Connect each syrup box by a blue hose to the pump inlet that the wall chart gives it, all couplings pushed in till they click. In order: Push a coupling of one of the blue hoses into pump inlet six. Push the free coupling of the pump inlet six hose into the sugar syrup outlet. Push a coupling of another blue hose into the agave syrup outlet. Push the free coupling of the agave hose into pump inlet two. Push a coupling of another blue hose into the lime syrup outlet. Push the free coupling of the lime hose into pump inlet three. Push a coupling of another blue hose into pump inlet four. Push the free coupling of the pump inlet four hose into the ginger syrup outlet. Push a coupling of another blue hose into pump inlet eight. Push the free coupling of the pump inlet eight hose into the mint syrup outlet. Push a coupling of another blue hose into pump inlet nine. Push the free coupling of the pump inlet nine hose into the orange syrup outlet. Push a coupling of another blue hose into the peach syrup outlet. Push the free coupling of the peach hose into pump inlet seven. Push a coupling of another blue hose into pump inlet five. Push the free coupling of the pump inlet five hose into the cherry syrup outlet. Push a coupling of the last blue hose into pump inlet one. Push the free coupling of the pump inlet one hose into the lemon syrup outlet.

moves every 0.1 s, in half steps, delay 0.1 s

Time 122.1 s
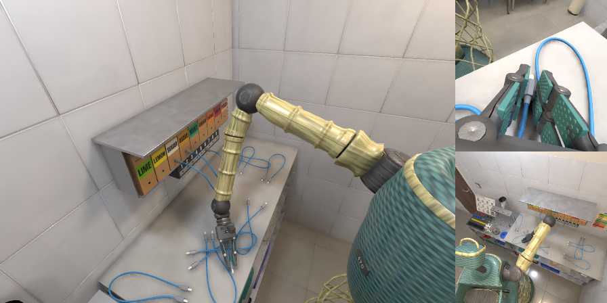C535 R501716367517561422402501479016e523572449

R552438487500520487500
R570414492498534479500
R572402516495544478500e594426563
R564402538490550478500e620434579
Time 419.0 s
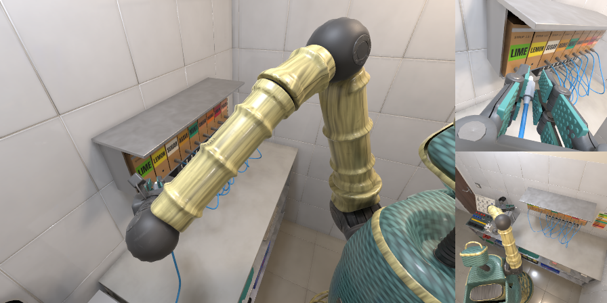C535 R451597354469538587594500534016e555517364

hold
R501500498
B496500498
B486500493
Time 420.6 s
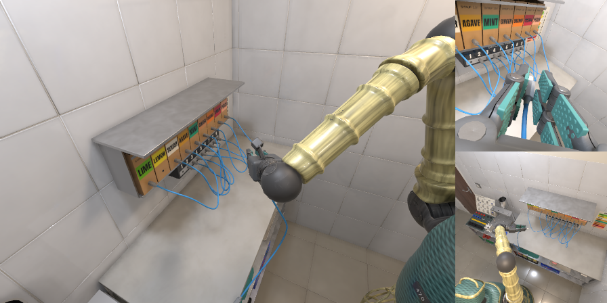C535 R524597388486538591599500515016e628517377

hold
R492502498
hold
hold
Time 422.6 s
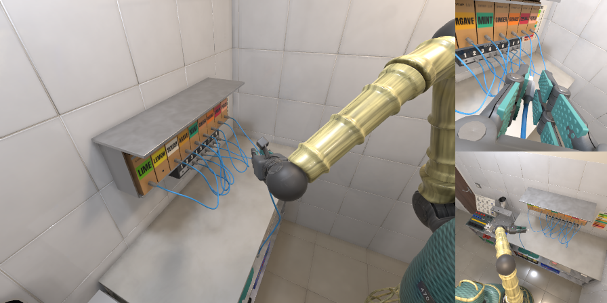C535 R525598388487538592599500515016e629517377

hold
hold
hold
hold
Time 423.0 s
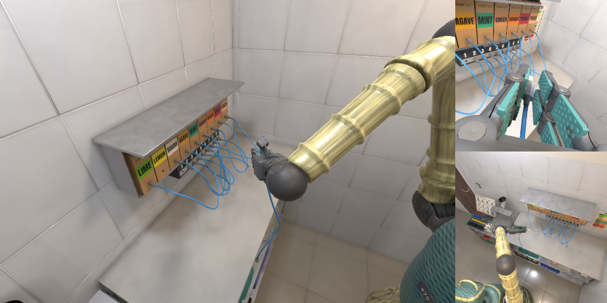C535 R525598388487538592599500515016e629517377

hold
hold
hold
hold
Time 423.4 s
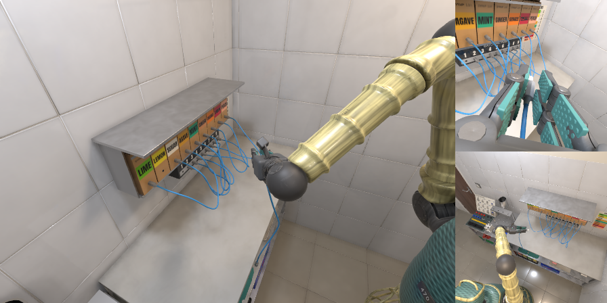C535 R525598388487538592599500515016e629517377

hold
hold
hold
hold
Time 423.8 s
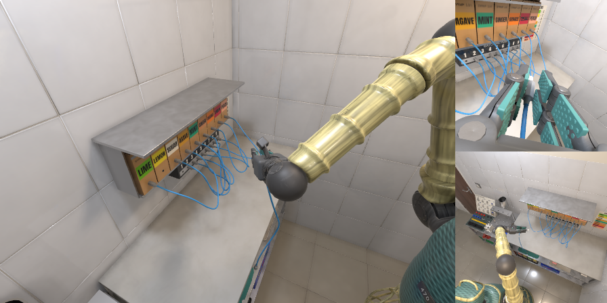C535 R525598388487538592599500515016e629517377

hold
hold
hold
hold
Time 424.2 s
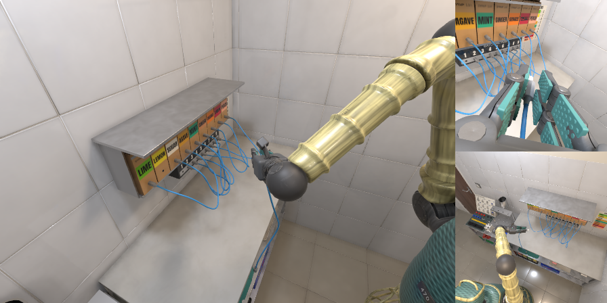C535 R525598388487538592599500515016e629517377

hold
hold
hold
hold
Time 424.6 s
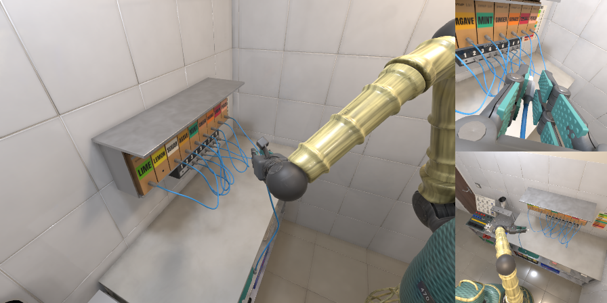C535 R525598388487538592599500515016e629517377

hold
hold
hold
hold
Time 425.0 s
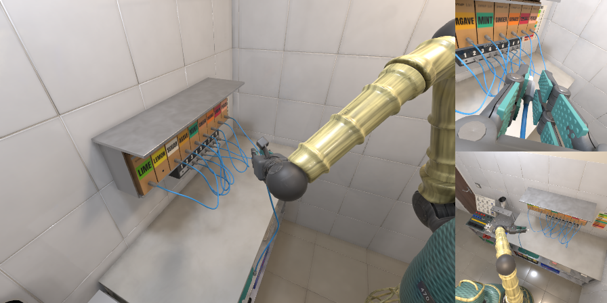C535 R525598388487538592599500515016e629517377

hold
hold
hold
hold
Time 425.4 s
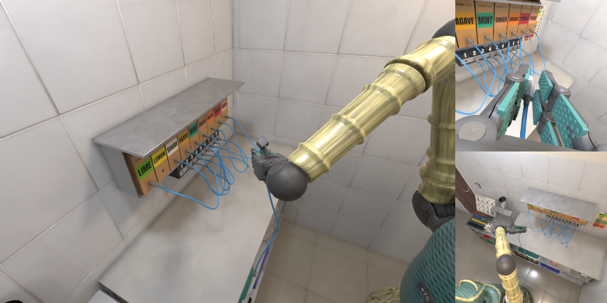C535 R525598388487538592599500515016e629517377

hold
hold
hold
hold
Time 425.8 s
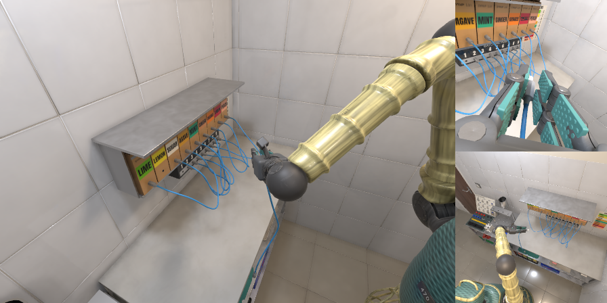C535 R525598388487538592599500515016e629517377

hold
hold
hold
hold
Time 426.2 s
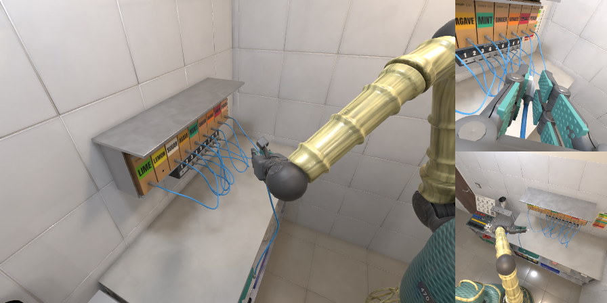C535 R525598388487538592599500515016e629517377

hold
hold
hold
hold
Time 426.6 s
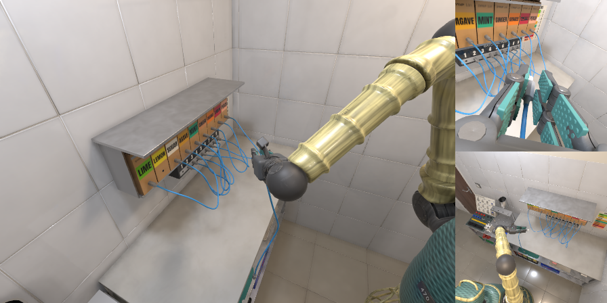C535 R525598388487538592599500515016e629517377

hold
hold
hold
hold
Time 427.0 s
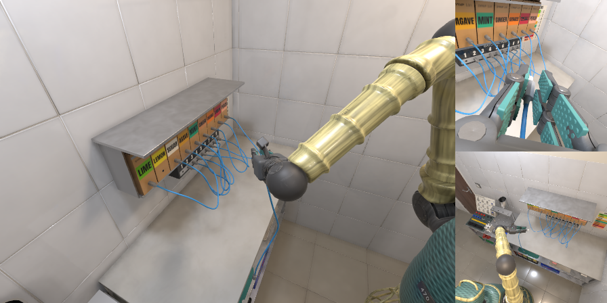C535 R525598388487538592599500515016e629517377

hold
hold
hold
R503498499
R504496500
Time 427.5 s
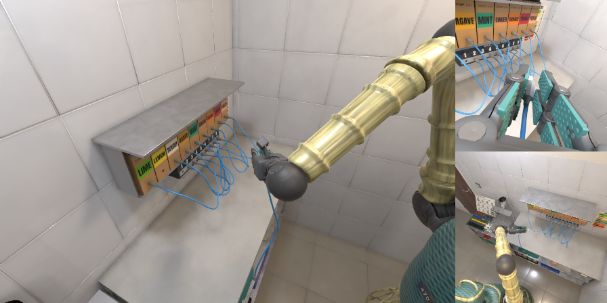C535 R525598388487538592599500515016e629517377

R503486499
R498468499
R486432498e517494501
R475396497502500501500e520492500
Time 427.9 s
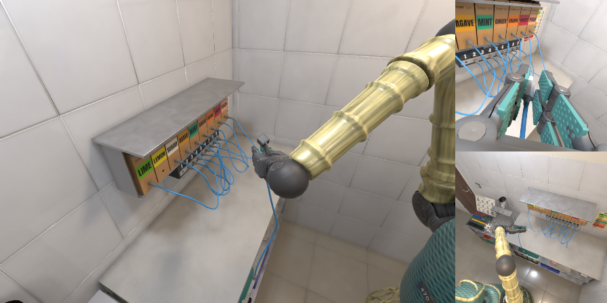C535 R525593388487538592599500515016e632516377

R461376500e511496496
R445370501504500502500e494502489
R424376502504498502500e474508484
R408388504506494501500e456516482
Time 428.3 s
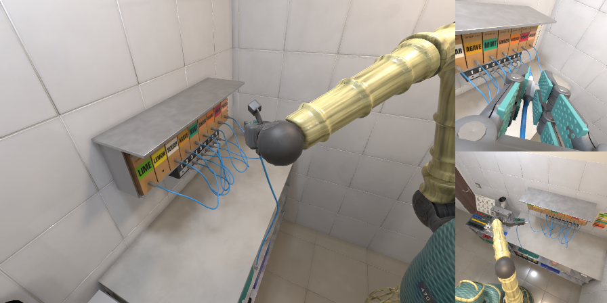C535 R515566388487537592599500514016e631516375

R394408506506488501500e442522487
R379432510506478501500e435528497
R369468517504470502500e435532512
R373510523504464502500e441532528
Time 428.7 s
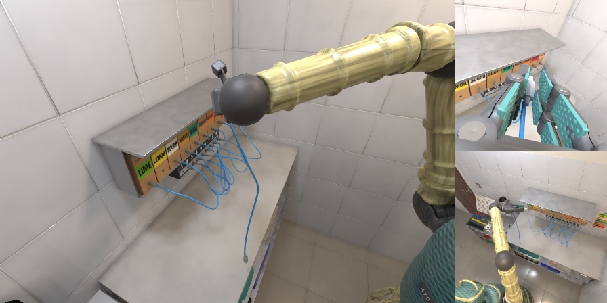C535 R491548390477535591597500524016e617523374

R406566532503460499500e473520554
R447610539501458498500e504506577
R490628546500456500500e534496595
R519634550498456499500e550496607
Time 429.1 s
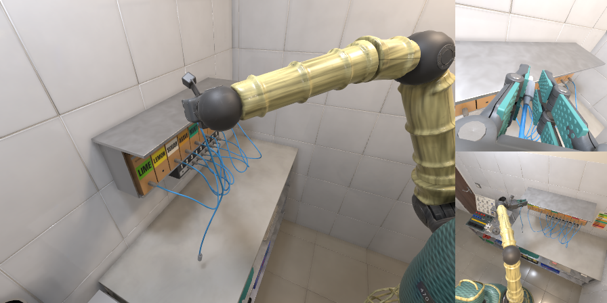C535 R474564398453534582586498550016e616525389

R537636554497460497500e555502611
R541634559495464496500e548510610
R542632561495468496500e538518608
R540628560496474498500e529530604
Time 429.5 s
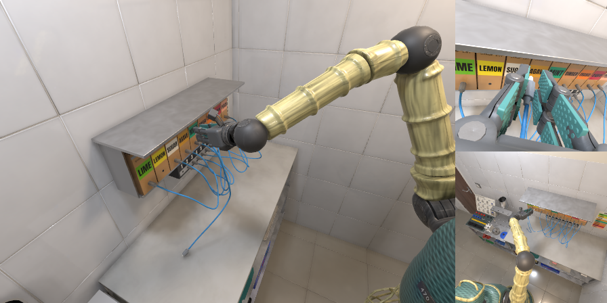C535 R481592410432535565569498573016e626527412

R533628562496478498500e513542601
R521632560496480498500e498554600
R503632556498480499500e482566597
R482632553498480499500e465580592
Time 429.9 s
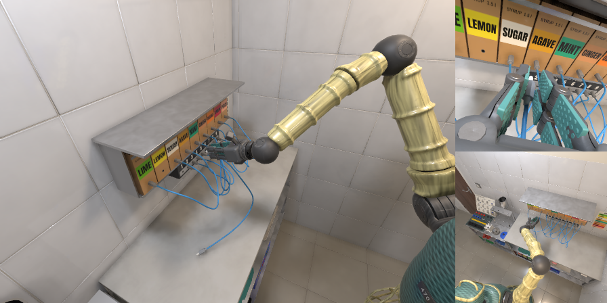C535 R487620423423537552556500583016e625538433

R460628550497482501500e451586579
R439620547499484502500e438592564
R421606547500488500500e427588539
R409590550e421580519
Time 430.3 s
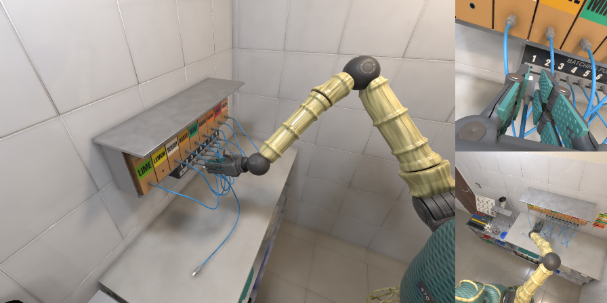C535 R477648435417537542545500589016e612557446

R412568548e429568507
R426548541e443556500
R447528529
R468512516
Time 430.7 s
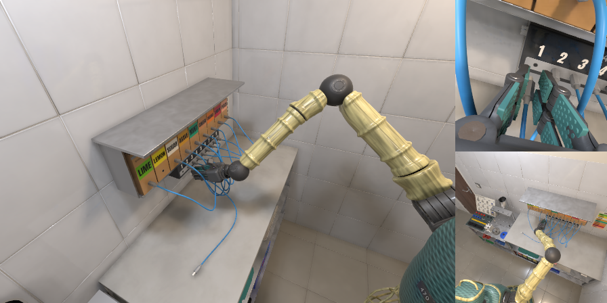C535 R459663445417538540544500590016e599569447

R484500506
hold
hold
R500498500
